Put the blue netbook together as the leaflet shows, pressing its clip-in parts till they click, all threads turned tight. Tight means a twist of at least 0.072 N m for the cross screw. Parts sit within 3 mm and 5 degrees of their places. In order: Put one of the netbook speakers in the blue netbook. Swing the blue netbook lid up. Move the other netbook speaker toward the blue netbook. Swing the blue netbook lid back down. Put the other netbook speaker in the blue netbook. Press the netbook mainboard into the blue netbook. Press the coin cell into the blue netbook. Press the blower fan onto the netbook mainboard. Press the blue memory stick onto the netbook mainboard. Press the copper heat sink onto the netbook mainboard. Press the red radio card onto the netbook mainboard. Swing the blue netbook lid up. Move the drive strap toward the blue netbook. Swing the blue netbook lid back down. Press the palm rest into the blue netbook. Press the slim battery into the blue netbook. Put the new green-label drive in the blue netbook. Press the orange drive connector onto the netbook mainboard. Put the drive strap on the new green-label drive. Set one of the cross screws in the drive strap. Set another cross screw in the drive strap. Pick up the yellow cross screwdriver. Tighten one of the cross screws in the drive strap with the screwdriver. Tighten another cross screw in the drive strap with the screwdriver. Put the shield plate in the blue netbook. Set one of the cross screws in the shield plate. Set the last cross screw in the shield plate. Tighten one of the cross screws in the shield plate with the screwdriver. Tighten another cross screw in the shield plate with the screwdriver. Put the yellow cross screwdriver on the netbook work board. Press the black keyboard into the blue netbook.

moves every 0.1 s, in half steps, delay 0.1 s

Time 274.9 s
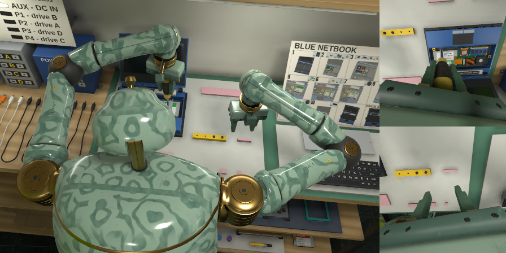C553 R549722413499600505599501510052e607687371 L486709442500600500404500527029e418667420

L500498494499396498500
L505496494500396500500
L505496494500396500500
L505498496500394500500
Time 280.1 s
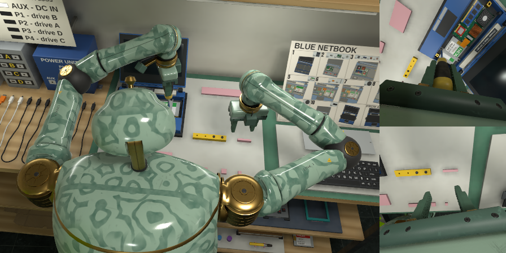C553 R549722413499600505599501510052e607687371 L486709443500600500472500596029e421678423

L496494499499468498500
L499494498500448500500
L498494494500430500500
L498496494500412500500
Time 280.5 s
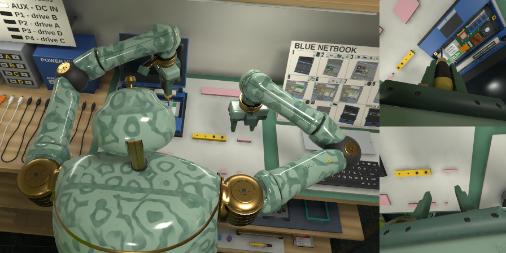C553 R549722413499600505599501510052e607686371 L486709442500600500439500580029e419674422

L498498494500402500500
L498498494499398498500
L498498494499396498500
L500498494500394500500
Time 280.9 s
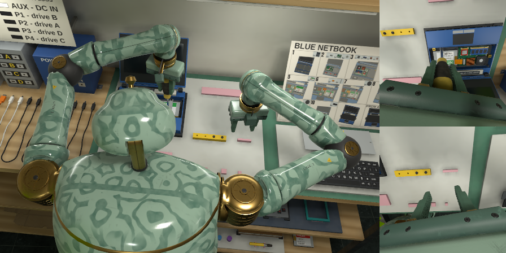C553 R549722413499600505599501510052e607686371 L486709442501600500404501527029e417667420

L502498493500396500500
L505498494500396500500
L505496494500396500500e511454480
L505496496500396500500
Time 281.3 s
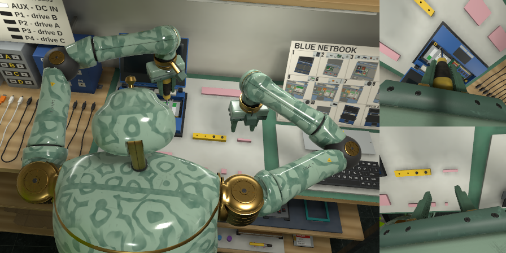C553 R549722413499600505599501510052e607686371 L486709441500600500413500452029e417659417

L505498496500396500500
L501498497499396498500
L502498499499396498500e512474486
L506498500500396500500e510490493
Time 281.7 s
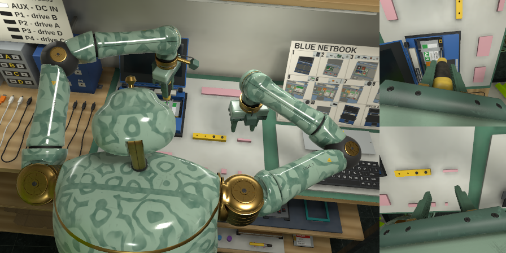C553 R549722413499600505599501510052e607687371 L487709440501600500480500402029e420649412

L506498500500394500500e508500500
L505498503500396500500e501506502
L501498502499394498500e502508506
L501500502499396498500e504500501
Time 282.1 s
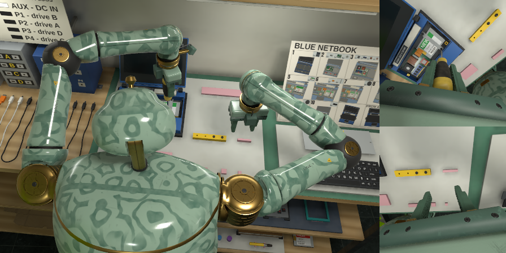C553 R549722413499600505599501510052e607687371 L488709441500600500554500416029e421650413

L501500504500396500500e504502501
L501498504500394500500e503506503
L501498504500394500500e500502500
L499498504500396500500e502500499
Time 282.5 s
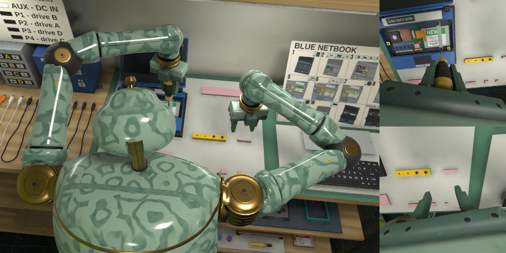C553 R549722413499600505599501510052e607687371 L489709442500600500595500469029e422650413

L499498503500398500500e497500499
L495500504499406498500e494502502
L495500504499420498500e496498499
L498504501500452500500
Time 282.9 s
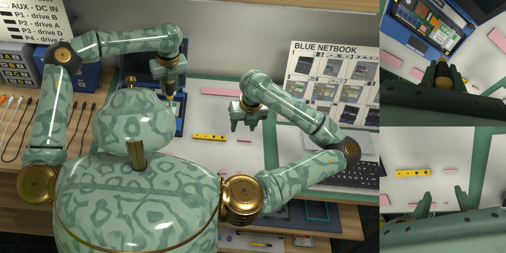C553 R549722413499600505599501510052e607686371 L488709443501600499592500539029e422650413

L499506496502488499500
L501506496502530499500
L501506497500566500500
L505506496499590503500
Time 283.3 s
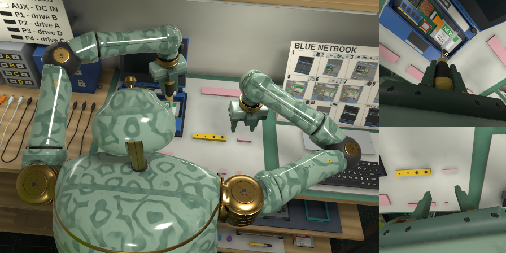C553 R549721413499600505599501510052e607687371 L488710442501600501593499537029e421650413

L501506497498604501500
L500506494500610500500
L498506494499610498500
L500506494500610500500
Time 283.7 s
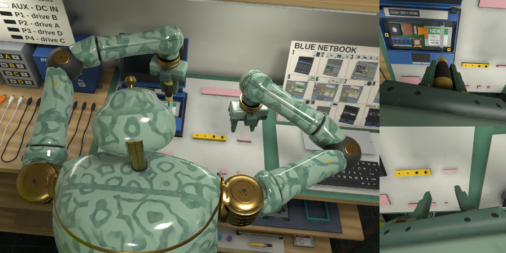C553 R549722413499600505599501510052e607687371 L489710442500600500594500465029e420658417

L499506496498610501500
L496506493500610500500
L496506493500610500500
L494506495500612500500
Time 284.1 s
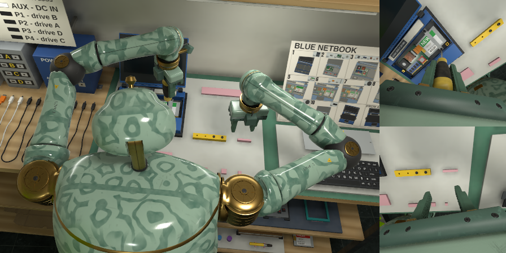C553 R549722413499600505599501510052e607687371 L488710441500600501541500409029e419666420

L495506497498612501500
L496506499498610501500
L493506498500610500500
L496506499500610500500
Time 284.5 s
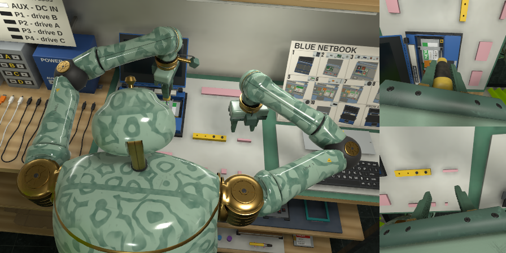C553 R549722413499600505599501510052e607687371 L487710440500600500454500411029e419676422

L494506500500610500500e499526504
L494506502500612500500e499512503
L494506502500612500500e496506501
L499506503501610502500e500504500
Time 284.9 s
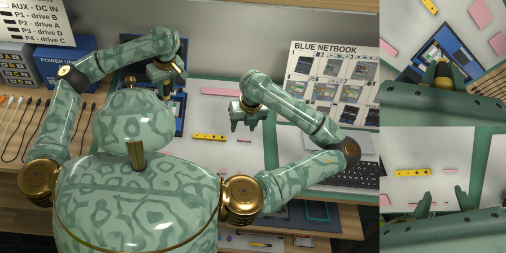C553 R549722413499600505599501510052e607686371 L486710441501600500404501471029e419679423

L499506503501610502500e503504501
L502506506499610503500e504506501
L500506506498612501500e503506501
L499506504500610500500e498506501
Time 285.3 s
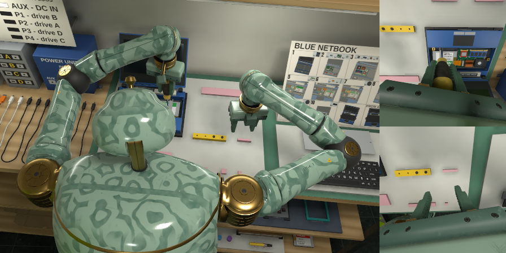C553 R549722413499600505599501510052e607687371 L486710442500600500408500539029e420678423

L501506504500608500500e500506500
L501506504500600500500e503506501
L501506502500584500500e503506501
L500506500500552500500
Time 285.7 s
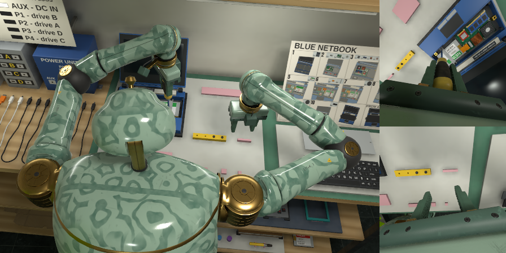C553 R549722413499600505599501510052e607687371 L486710443500600500458500591029e420679423

L500506500
hold
hold
L499500498500486500500
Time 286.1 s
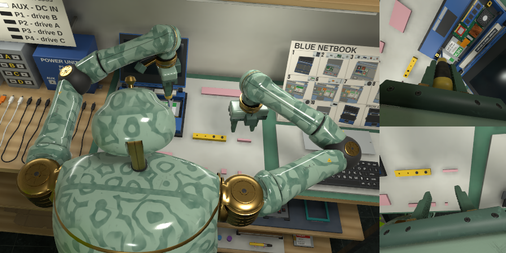C553 R549722413499600505599501510052e607686371 L486710443500600500472500596029e420679423

L499496498500468500500
L499494496500448500500
L497494497500430500500
L494498495499412498500
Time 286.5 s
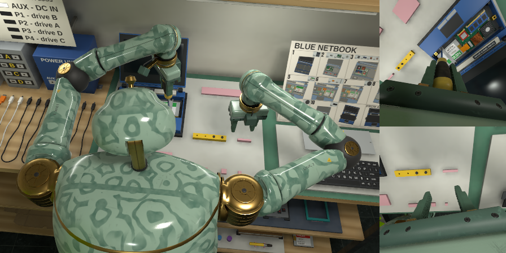C553 R549722413499600505599501510052e607686371 L486709442500600500446500584029e420676422

L496498495499402498500
L500498494500398500500
L502496493500396500500
L500498494499394498500
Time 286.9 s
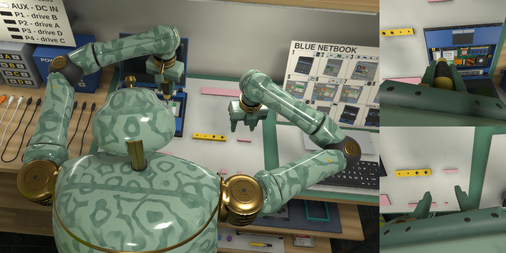C553 R549722413499600505599501510052e607686371 L486709441500600500404500527029e417668421

L501498496499394498500
L503498495500396500500
L504496492500396500500
L505496494500396500500e510454478
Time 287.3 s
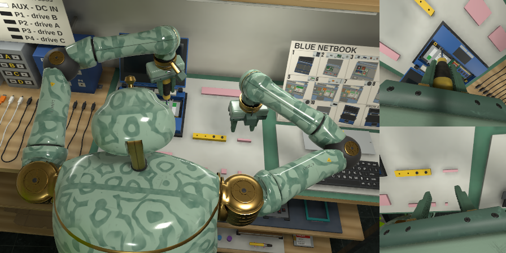C553 R549722413499600505599501510052e607686371 L486709441500600500412500452029e417659418

L505498496500396500500
L506498498500396500500
L504498501499396498500e512472484
L503498501499396498500e510486493
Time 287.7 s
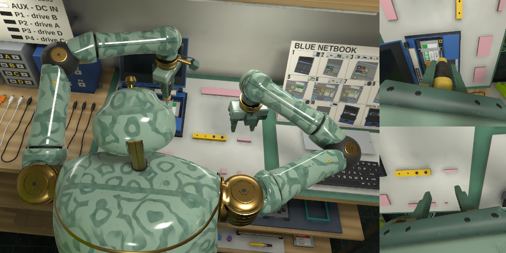C553 R549722413499600505599501510052e607687371 L488709440500600500480500402029e420649412

L504498501500394500500e503498497
L504498501500394500500e503506503
L505500503500396500500e504510505
L501498504499396498500e503502501
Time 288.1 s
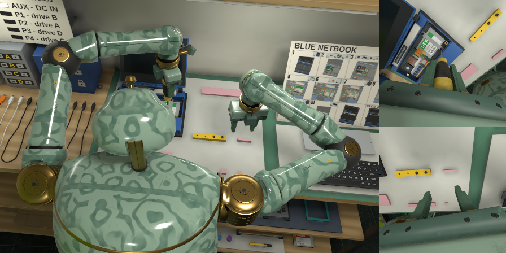C553 R549722413499600505599501510052e607686371 L489709441500600500554500416029e422650413

L499498504499394498500e504500501
L499498504499394498500e501502502
L501500502500396500500e505504503
L499498503500396500500e498502501
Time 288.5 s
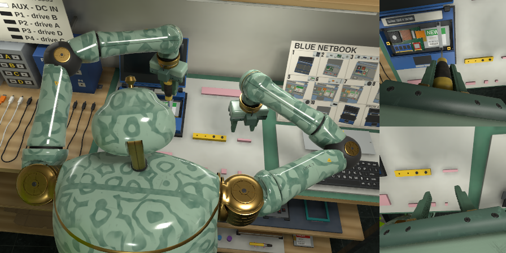C553 R549722413499600505599501510052e607686371 L489709442500600500597500478029e422650413

L499498503500396500500e498502501
L499498503500406500500e497500499
L498500501500420500500e498502501
L498504501500452500500
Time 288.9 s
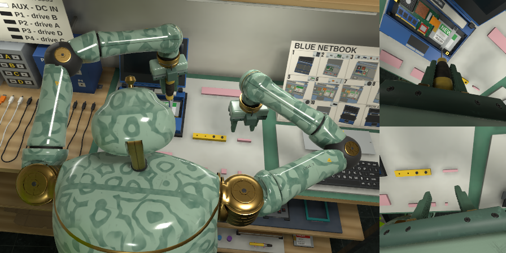C553 R549722413499600505599501510052e607686371 L488709443500600500592500538029e422650413

L498508501500488500500
L499508498500530500500
L501506497500566500500
L501506496500590500500
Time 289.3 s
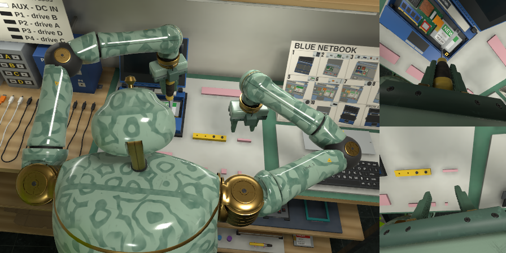C553 R549722413499600505599501510052e607686371 L488710443500600500593500538029e422651413

L503506495500604500500
L500506494500608500500
L500506494500610500500
L498506494500610500500
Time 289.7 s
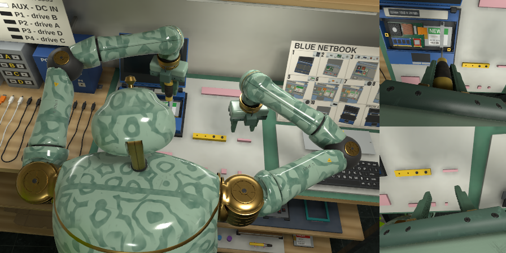C553 R549722413499600505599501510052e607686371 L489710441500600501594500465029e420658417

L499506496498610501500
L499506496498610501500
L496506495500610500500
L494506495499610498500
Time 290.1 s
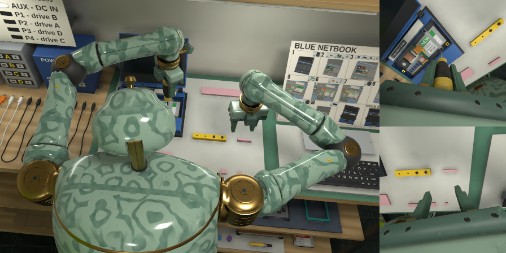C553 R549722413499600505599501510052e607686371 L488710440500600500531500405029e420668421

L492506496499612498500
L496506499498612501500
L496506501498610501500
L496508499500610500500
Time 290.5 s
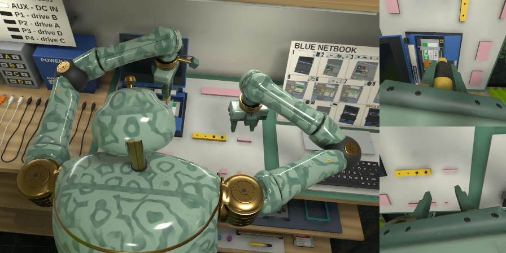C553 R549722413499600505599501510052e607686371 L487710440500600500454499411029e420676422

L495508497502610499500e495524504
L496508501500610500500e494508502
L497506505498610501500e496506501
L497508505498610501500e496506501
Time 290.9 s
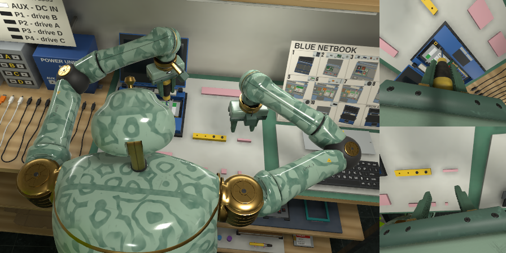C553 R549722413499600505599501510052e607687371 L486710441500600500408500461029e420678423

L497508503500610500500e496508501
L499508503500610500500e498508501
L499508504500610500500e498506501
L500508506498612501500e500506500
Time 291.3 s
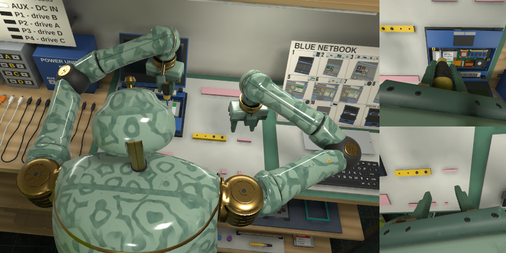C553 R549722413499600505599501510052e607687371 L486710442500600500412500548029e419678423

L501508504500610500500e503508501
L501508504500598500500e503510501
L501508502500584500500e503504501
L500508500500552500500e503500501
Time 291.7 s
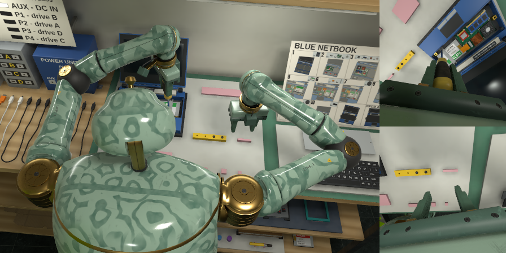C553 R549722413499600505599501510052e607687371 L486710443501600500458500591029e420679423

hold
hold
hold
L500500500498486501500
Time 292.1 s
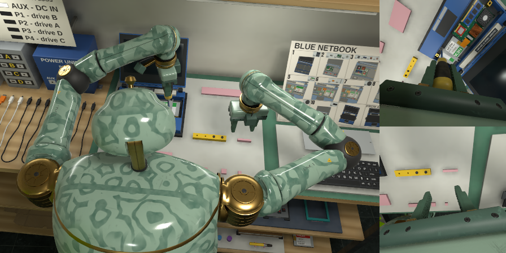C553 R549722413499600505599501510052e607686371 L486710443501600500472500596029e420678423

L500496500498468501500
L499494496500446500500
L497494497500430500500
L498496494500414500500
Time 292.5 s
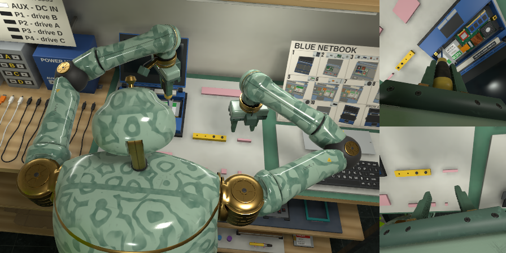C553 R549722413499600505599501510052e607686371 L486709442500600500445500584029e419675422

L500498494500402500500
L500498494500396500500
L498496494499396498500
L498496494499396498500
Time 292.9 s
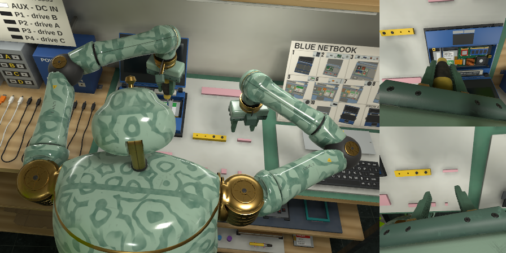C553 R549722413499600505599501510052e607686371 L486709441500600500401500517029e417665420

L501498496500396500500
L503498495500396500500
L505498494500396500500
L505498494500394500500
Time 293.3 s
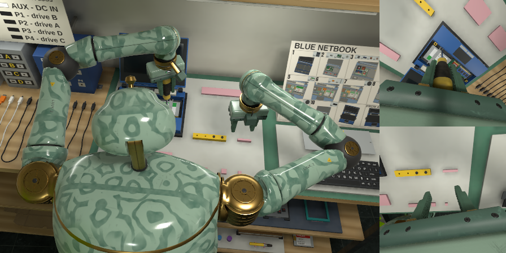C553 R549722413499600505599501510052e607686371 L486709441500600500418500443029e418656416

L507498496500396500500e514458477
L506498498500396500500
L502496499499396498500e512474486
L503496501499396498500e502490493
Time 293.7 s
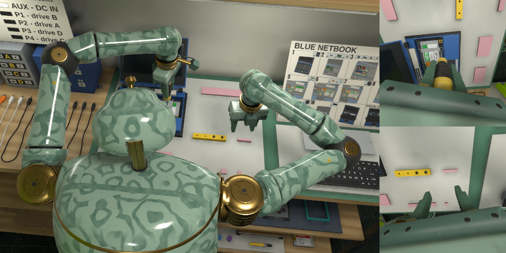C553 R549722413499600505599501510052e607687371 L487709440500600500471500404029e420650413

L504498501500396500500e502502499
L504500501500394500500e508506504
L504500501500394500500e501508504
L501498504499394498500e503502501
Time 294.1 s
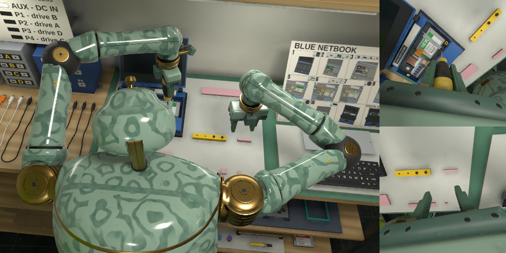C553 R549722413499600505599501510052e607687371 L488709441500600500554500416029e422650412

L499498504499396498500e505502503
L501498504500394500500e503506503
L501498504500396500500e504502501
L499500504500396500500e500502500
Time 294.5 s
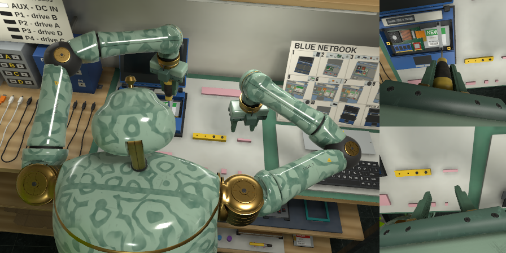C553 R549722413499600505599501510052e607686371 L489709442500600500595500469029e422650413

L497500503499396498500e498500501
L494498502499406498500e496500501
L496498501500420500500e497496497
L498504501500452500500
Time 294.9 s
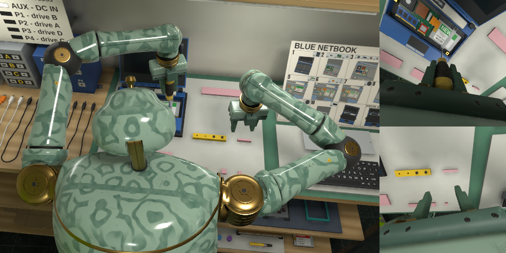C553 R549722413499600505599501510052e607687371 L488709443501600500592500539029e422650413

L500508500500488500500
L501508497500532500500
L503506497500566500500
L503506495500590500500
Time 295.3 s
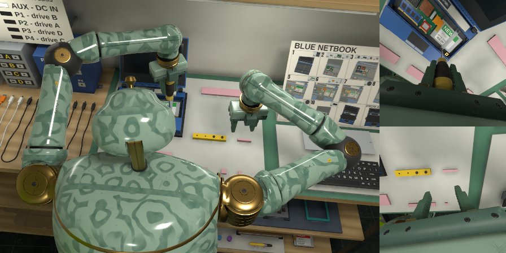C553 R549722413499600505599501510052e607687371 L488710443500600500595500530029e422652414

L503506495500602500500
L502506493500608500500
L500506494500610500500
L496506495499610498500
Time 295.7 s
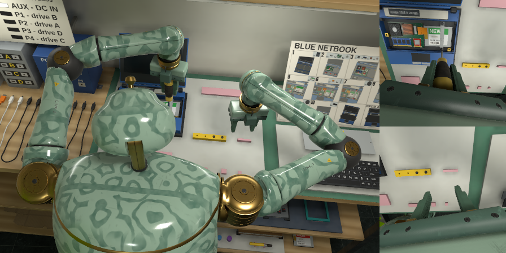C553 R549722413499600505599501510052e607687371 L489710442500600500594501465029e421658417

L497506497497610499500
L499506496498610501500
L500506494501612502500
L496506495500610500500
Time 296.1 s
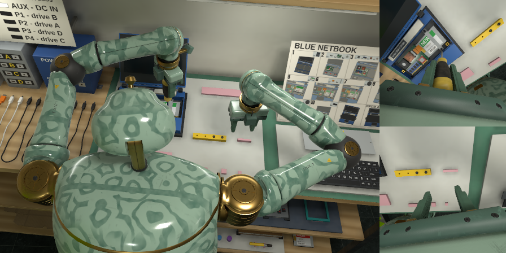C553 R549722413499600505599501510052e607687371 L488710441500600500540500409029e420666420

L492506496499610498500
L492506496499610498500
L493506498500610500500
L498506501499610503500
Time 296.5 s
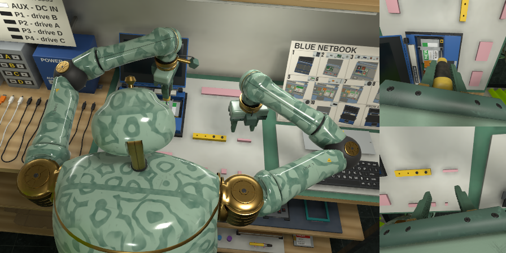C553 R549722413499600505599501510052e607687371 L487710440501600501454501411029e419676422

L498506501499612503500e501524502
L496506501500612500500e499512503
L492506502499610498500e492510502
L496506501500610500500e494508502
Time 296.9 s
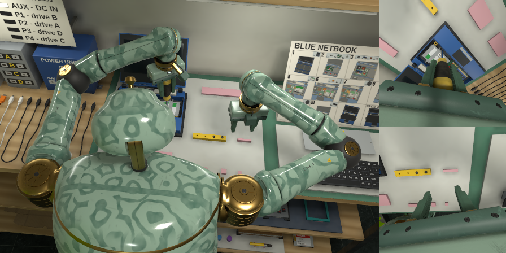C553 R549722413499600505599501510052e607687371 L486710441500600500408500461029e420678423

L497506503500610500500e501504502
L502506506499612503500e502504499
L500506506498610501500e504504501
L499506504500610500500e498506501
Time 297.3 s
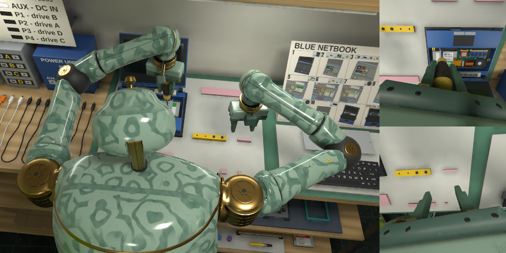C553 R549722413499600505599501510052e607687371 L486710442500600500408500539029e419678423

L501506504500608500500e496506499
L501506504500600500500
L501506502500584500500e507514502
L503506501500552500500
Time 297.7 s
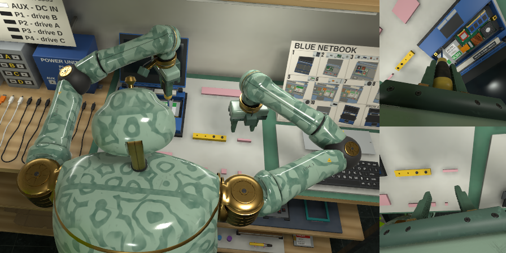C553 R549722413499600505599501510052e607687371 L486710443500600500458500591029e420679423

hold
hold
hold
L499500498500486500500
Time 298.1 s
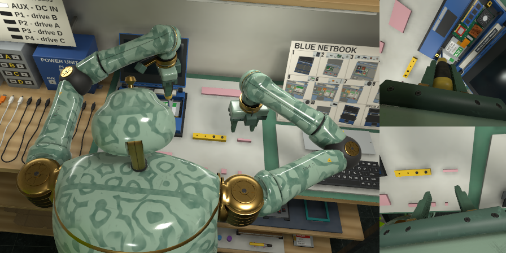C553 R549722413499600505599501510052e607686371 L486710443500600500472500596029e421680423

L499496498500468500500
L499494496500448500500
L497494497499430498500
L494496495499412498500
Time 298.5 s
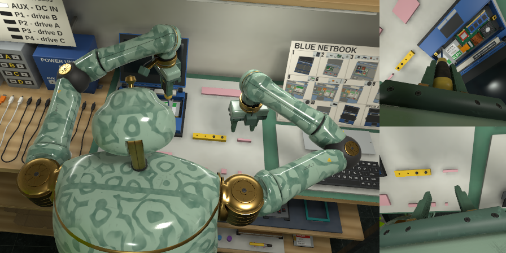C553 R549722413499600505599501510052e607686371 L486709442500600500446500584029e420677422

L498498494500402500500
L500498494500398500500
L502498493500396500500
L498498494499394498500
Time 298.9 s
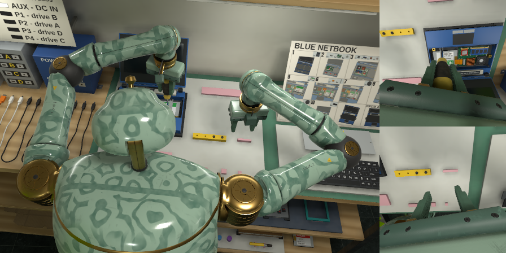C553 R549722413499600505599501510052e607686371 L486710441500600500402500517029e417667420

L503498495500396500500
L503496495500394500500
L505496494500396500500
L501498496499396498500
